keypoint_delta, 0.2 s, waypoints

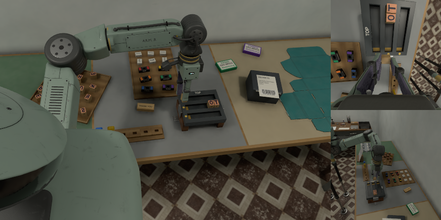R 119 734 633, 1 99 -13, 19 -13 -97, 23. Base. Camera 865, 6 80 60, 100 -7 0

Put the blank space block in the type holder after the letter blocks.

R559501501502500495500500504
